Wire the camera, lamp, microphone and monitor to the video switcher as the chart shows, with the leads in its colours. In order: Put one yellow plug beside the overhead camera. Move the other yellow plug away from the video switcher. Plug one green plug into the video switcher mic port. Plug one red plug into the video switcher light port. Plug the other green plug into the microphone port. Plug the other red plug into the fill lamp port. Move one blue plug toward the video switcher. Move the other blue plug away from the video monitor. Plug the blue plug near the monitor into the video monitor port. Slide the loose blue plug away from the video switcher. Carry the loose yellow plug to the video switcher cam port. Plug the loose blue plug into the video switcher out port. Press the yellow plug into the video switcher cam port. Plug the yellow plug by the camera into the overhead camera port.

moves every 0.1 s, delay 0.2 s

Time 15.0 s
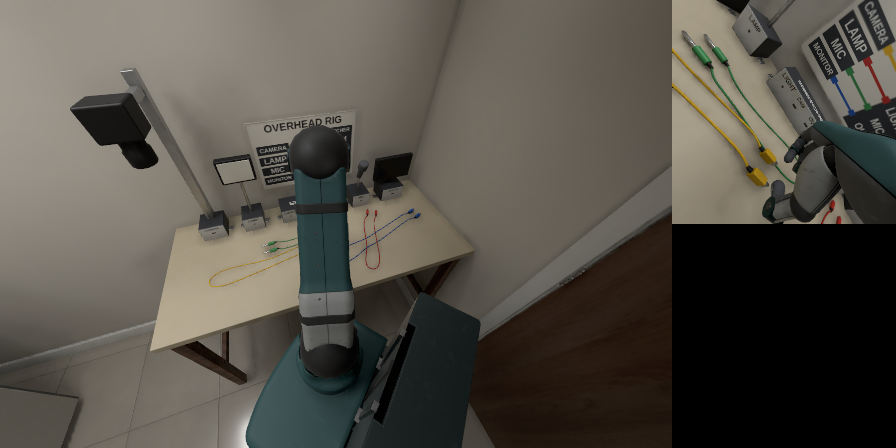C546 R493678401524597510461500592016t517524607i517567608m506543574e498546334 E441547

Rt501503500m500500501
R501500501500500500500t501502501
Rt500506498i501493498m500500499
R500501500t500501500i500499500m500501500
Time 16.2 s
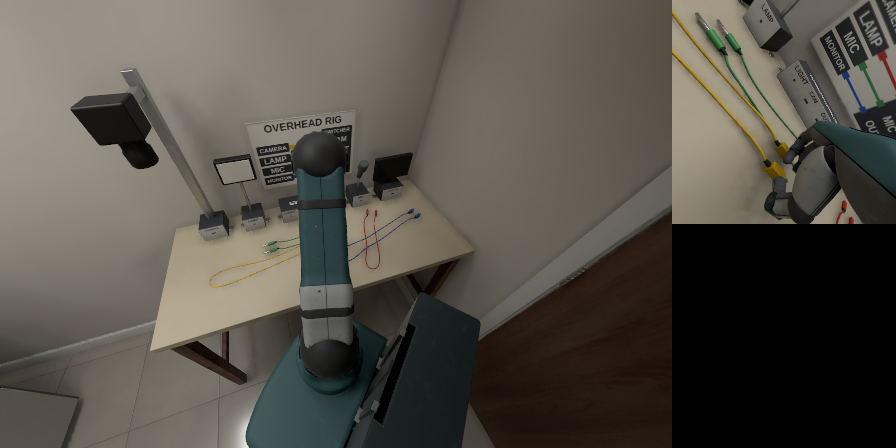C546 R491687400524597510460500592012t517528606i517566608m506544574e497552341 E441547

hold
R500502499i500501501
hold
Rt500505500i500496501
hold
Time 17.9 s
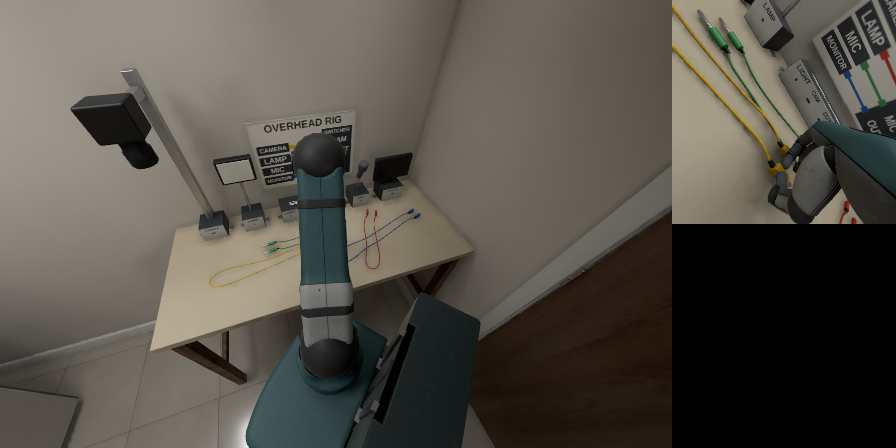C546 R491688400523597511460500592001t518534606i519556607m506543571e496552342 E441547

Rt502519488m500500497
hold
R500500500500500500500i504482487m500500497
hold
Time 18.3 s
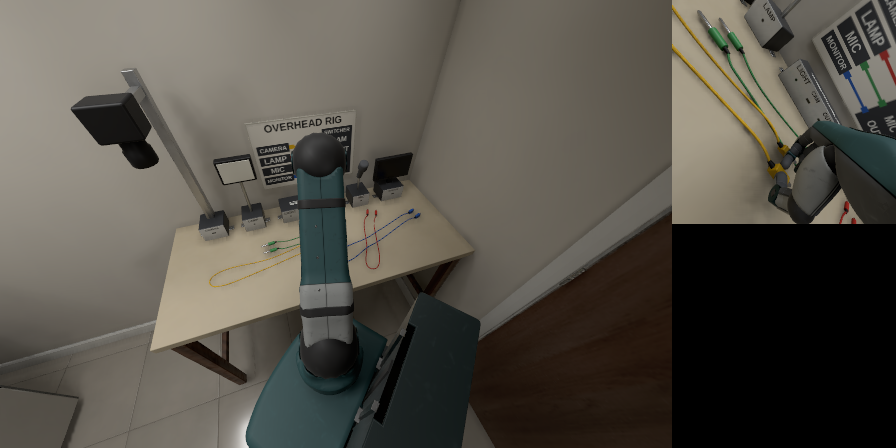C546 R491687400523597511460500592000t518534607i519556608m506544567e496552342 E441547

Rm500500497
hold
Rt502517490i503484489m500501498
Rt501507496i501493496m500500501
R501501500t500499500i500501500
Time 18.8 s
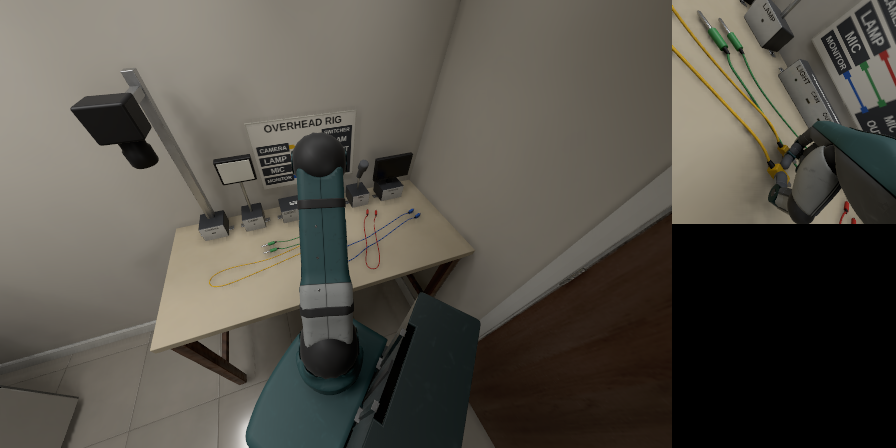C546 R491687400523597511460499592000t518534607i519556608m506544564e496552341 E441547

Rt500497500i500503500
Rt500495500i500505500
R500501500t500491501i499511500m500500504
Rt499495500i498512500m500500506
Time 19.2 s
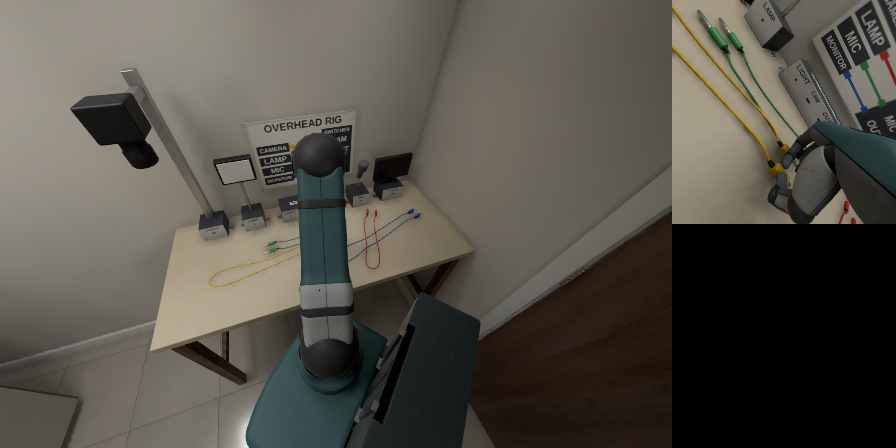C546 R491687400523597511460499592003t518532607i519557608m506544565e496552341 E441547

Rt500499500i498510500m500500506
Ri499504500m500500505
hold
Ri500497500m500500502
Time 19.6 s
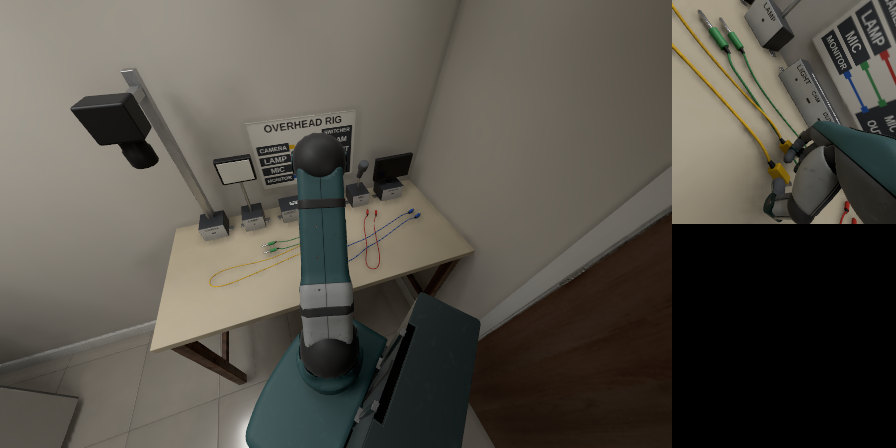C546 R491688400523597511460499592014t517527607i517569608m506543571e496552342 E441547

hold
R500499500m500500501
hold
R500499500i500499500
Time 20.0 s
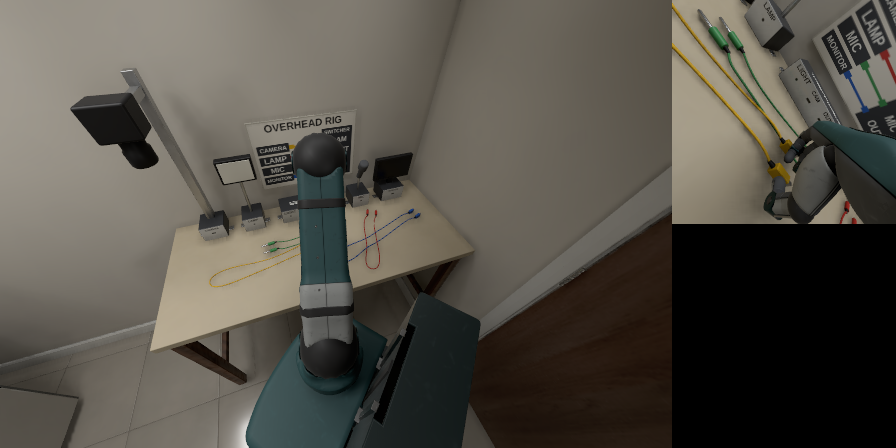C546 R491688400523597511460500592013t518528607i517567608m506543574e496552341 E441547

R500492500
R500482500
R504478502
R508479505499501499500
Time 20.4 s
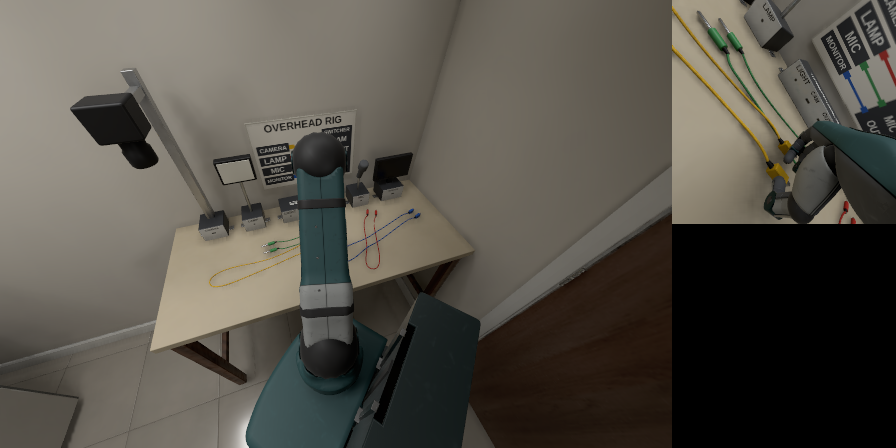C546 R491685399523597511460500592012t518528607i517566608m506543574e497550338 E441547

R507486505499501500500
R503494502500501500500
hold
hold
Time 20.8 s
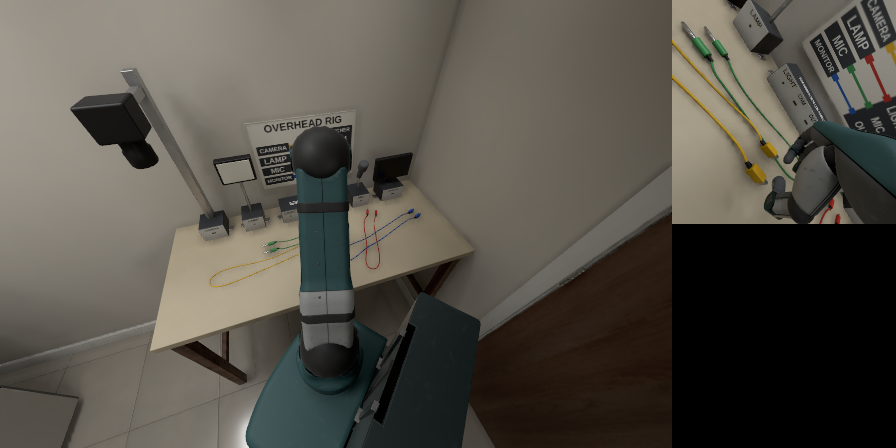C546 R493678401524597510461500592012t518528607i517566608m506543574e498546334 E441547

R498510498499501502500
R495518495499503503500
R495519496
R497516497500501501500
